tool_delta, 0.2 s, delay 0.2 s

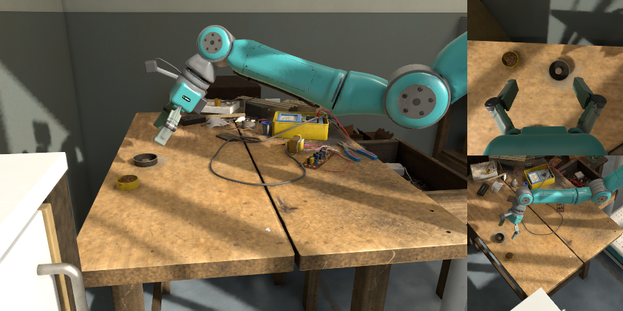R -169 253 813, -58 81 -8, -19 -4 98, 96. Camera 1092, 0 35 94, 100 0 0

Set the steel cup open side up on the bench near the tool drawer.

R493532532493511515500
